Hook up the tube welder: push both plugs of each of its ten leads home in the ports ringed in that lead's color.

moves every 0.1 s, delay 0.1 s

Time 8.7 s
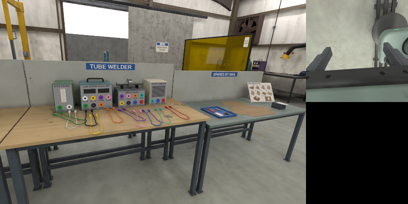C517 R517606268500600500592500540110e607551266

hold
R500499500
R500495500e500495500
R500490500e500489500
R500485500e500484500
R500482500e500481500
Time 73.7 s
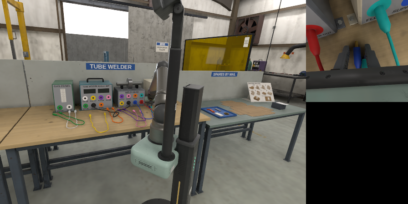C517 R498632655490582557598500517032e520525555

R501502494
R499502498
hold
R500502500
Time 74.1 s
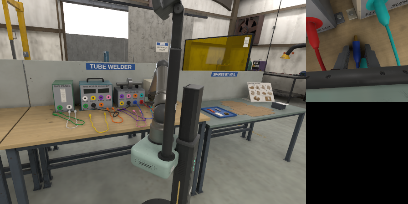C517 R499633652490582557599500517032e520524553

R500501500500500500468
hold
hold
hold
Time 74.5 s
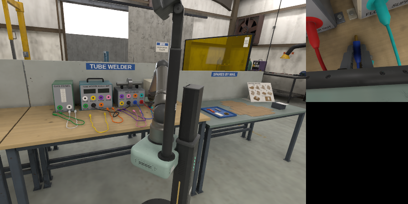C517 R499633652490582557598500517014e519524553

hold
hold
R501495499
R502487498499499500500
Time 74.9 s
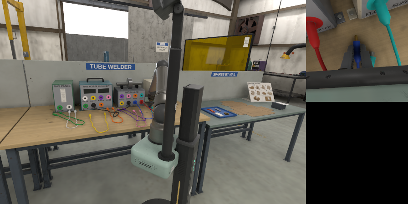C517 R498633652490582557599500517013e519524553

R506475498500497500500
R513469500500495500500e535490487
R526471505500493500500e551499490
R538477511500491500500e560509494
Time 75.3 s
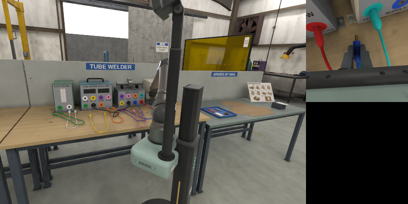C517 R501624651488582556598500521013e528520549

R544488517499489500500e561521500
R544499521500489501500e555531506
R536511525500492501500e540537511
R526516526500495500500e523537516
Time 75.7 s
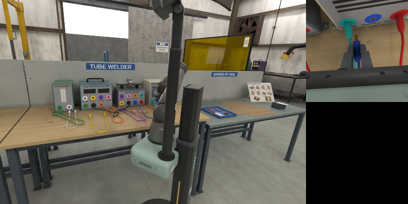C517 R519618658480582553593500536014e553529550

R510514524e507528516
R500507520
R495502513
R497501507
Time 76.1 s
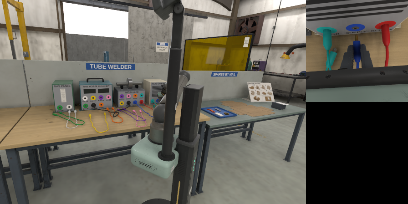C517 R525623669477582552592500540014e558542556

R499500502501500500500
hold
hold
hold
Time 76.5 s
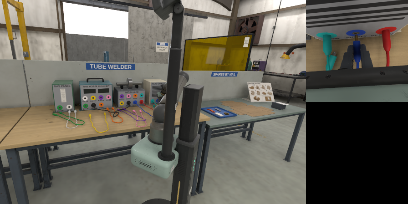C517 R524623670477582553592500540014e557543557

R500501501499499500500
R499501503499498500500
R498502505
R497502507
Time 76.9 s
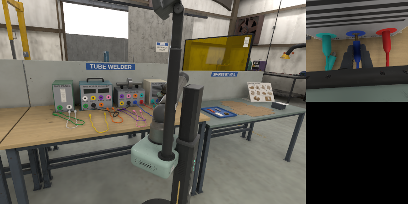C517 R524624671476582551591500541014e558544558

R496501508501500500500
R496500509
R496500507501500500500
hold
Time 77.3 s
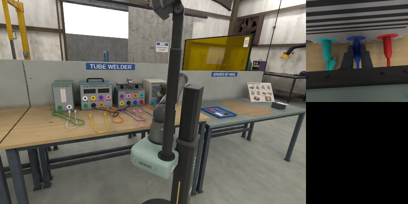C517 R523624674476582551591500542014e556546560

hold
R496500507
R495500510502500501500
R493500513503500501500
R492500514
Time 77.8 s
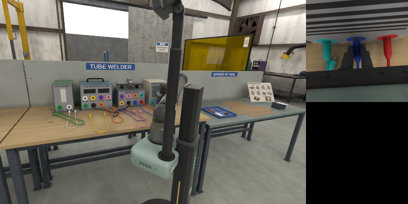C517 R523624674476583551591500542014e555547561

R493500513503500501500
hold
hold
R497500506502500501500
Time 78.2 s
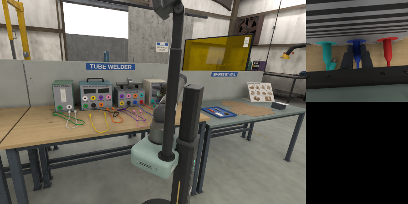C517 R523624675476583551591500542014e555548561

R500500501500500500515
R500500500
hold
hold
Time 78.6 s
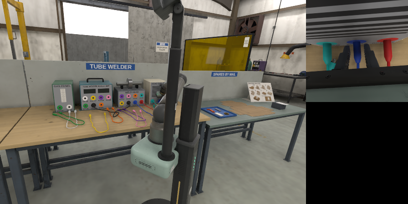C517 R522624675477583550591500542029e555547561

hold
R501496497
R503491493500501500500
R504483487501504500500
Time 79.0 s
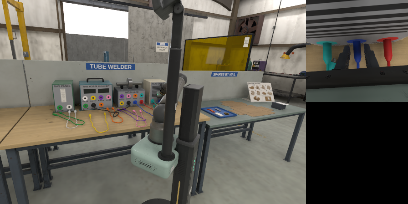C517 R523623674476583551591500542029e555546561

R503478481501507500506
R498475475502511500500
R493477471503514500500
R487481468503516500500
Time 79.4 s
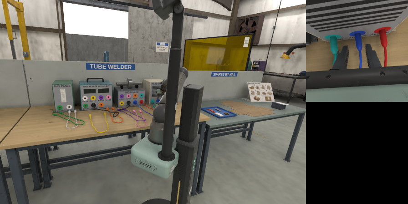C517 R524614667482582555595500532035e553532553

R483488467502517500500
R479496469502517500500e444467479
R478502472503516500500e442476482
R480511478503514501500
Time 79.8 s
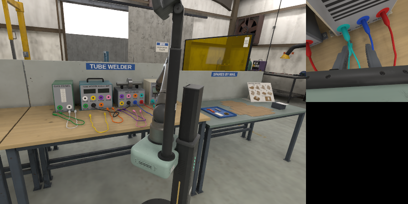C517 R516609652496579561600499507035e533514542

R483517485502512501500
R491517493501508500500
R497513499
R500508500
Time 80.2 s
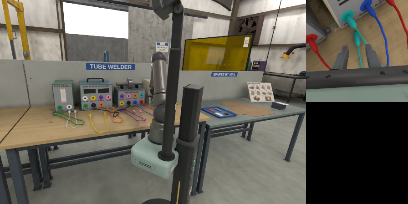C517 R509615645506577564599500490035e508512539

R500503501
R500501500
hold
hold
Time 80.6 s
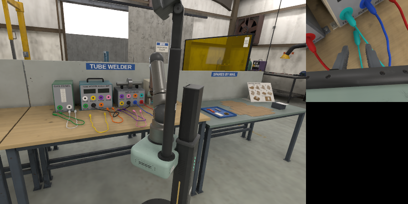C517 R509617645507577564599500490035e507512540

hold
R497500498500500500465
R494501494
R490501491
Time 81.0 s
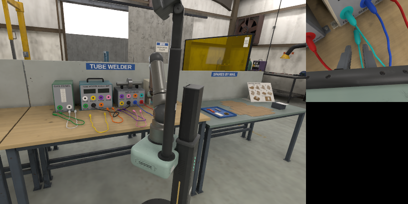C517 R509617645506577564599500490008e507512540

R489503492
R493510501
R499517512
R502521518
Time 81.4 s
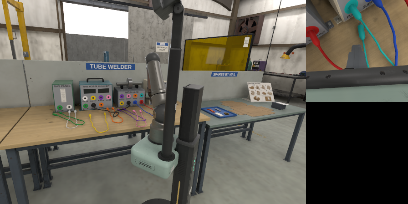C517 R505620644507577564599500490000e501513539

R503521518
R507513516
R510505513
R510500510
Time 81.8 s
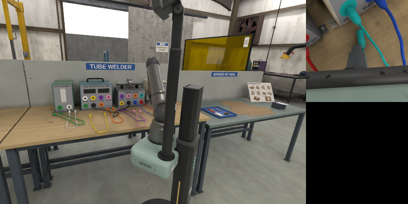C517 R508627651507577564599500490000e501520547

R508500509500500500536
R505500505
hold
hold
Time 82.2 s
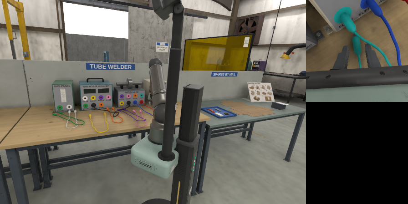C517 R510627654507577564599500490036e506521550

R501501501
R501504504
R501508507
R501511509
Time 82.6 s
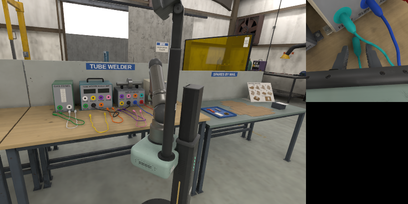C517 R510629655507577564599500490036e506522550

R501512510
R501509507
R501505503
hold
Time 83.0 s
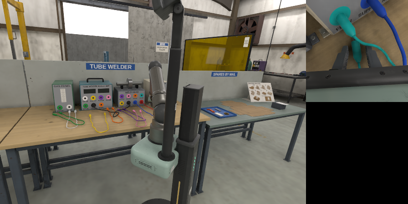C517 R511633658507577564599500490036e506527554

hold
R500501501500500500464
hold
hold
hold
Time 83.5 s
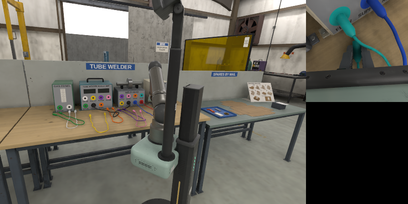C517 R511633658507577564599500490016e506527554

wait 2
R496499497
R493498493
R490497490
R490497489
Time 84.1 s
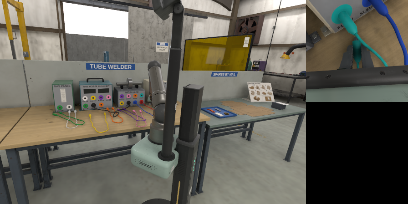C517 R509632657507577564599500490016e504526553

R492492492
R497484496
R498476497499495500500
R496471496499489500500e547481488
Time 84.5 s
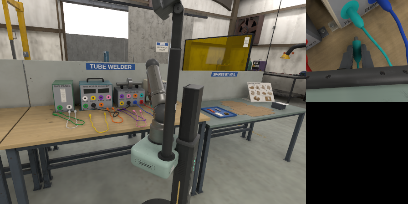C517 R506628654507577564599500490016e502522549

R493468494500486500500e554483487
R487468493500484501500e554487486
R481471492499483501500
R476476490499483500500
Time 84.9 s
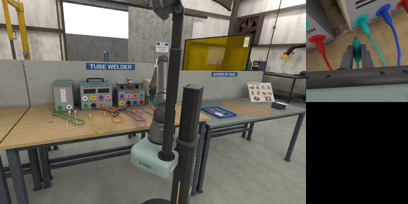C517 R503615651495577563600500509016e523515544

R471482490500483500500
R467487492500484501500
R468493500499488501500
R470498508499492500500
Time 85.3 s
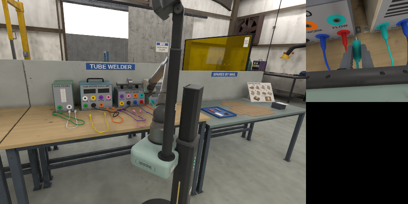C517 R491606647479578560594500534016e536514541

R478501513
R489501514
R495501510
R498500506
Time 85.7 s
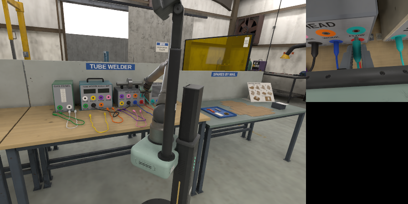C517 R481606651475578557592500540016e535519547

R499500503501500500500
hold
hold
hold
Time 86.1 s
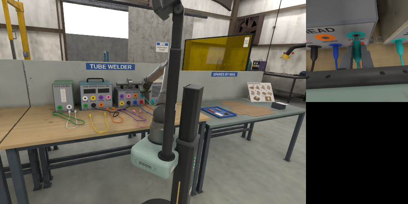C517 R481606653475578558592500540016e534520548

R500500501
R499500502
R498501504
R497501506
R497500508
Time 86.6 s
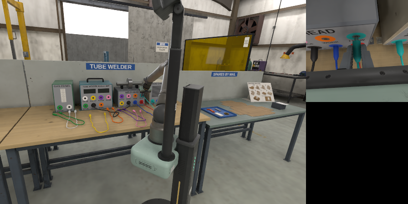C517 R480606654475578558592500540016e534521549

R496501510
R496501508501500501500
hold
hold
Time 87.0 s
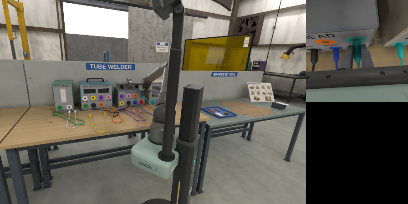C517 R480606655475578557592500540016e534522550

R496501509
R495501511502500500500
R495501511
R494500511502500501500
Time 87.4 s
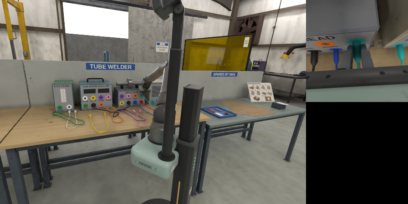C517 R479606656475578558592500540016e533523551

hold
hold
R497500506501500501500e502502502
R499500501500500500515e504500500
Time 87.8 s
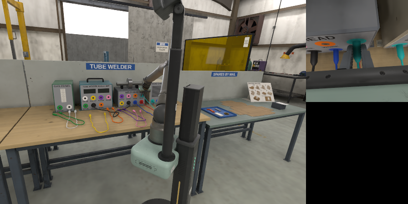C517 R479606656475578558592500540016e533523551

R500500500
hold
hold
R501499499
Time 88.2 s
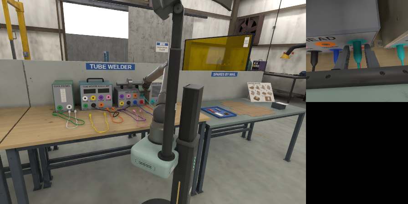C517 R479606656475578558592500540031e534523551

R502494496
R503488492
R505480485
R504474479499500500505
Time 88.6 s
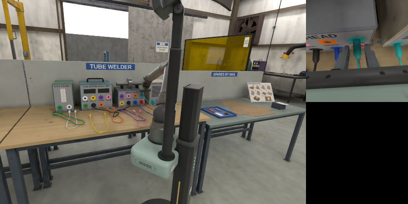C517 R480603654475578558592500540031e535521549

R491478474
R474489471499499500500
R460502474499498499500
R456512479499499499500
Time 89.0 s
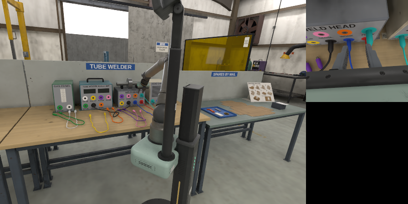C517 R473595642475578557591500541036e533512539

R453517481498499500500e469500503
R453516481e471502504
R454516481499499499500
R453516481499498499500
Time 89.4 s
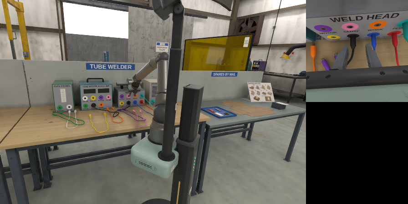C517 R453602633474580555591500542036e519511539

R454516481
R454516482499499500500
R452516481498499499500
R454517481498499499500
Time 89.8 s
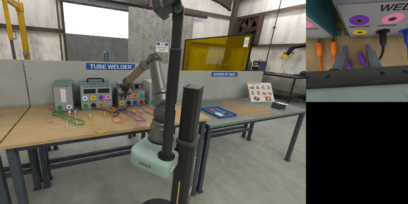C517 R430610624474581552590500544036e501514540

R454518482
R455520484499499500500e470516505
R460522487e473518507
R468521490500499500500
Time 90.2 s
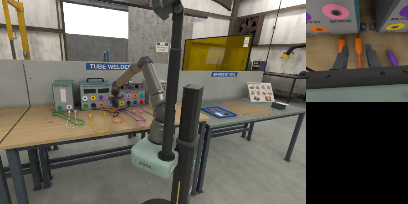C517 R412618617474582551589500545036e490519541

R477515493
R485510496
R493505499
R498502499
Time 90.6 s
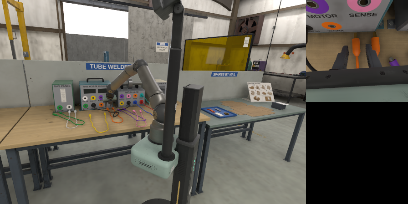C517 R403624614474582551589500546036e481525542

hold
hold
hold
R499503502
R498507503
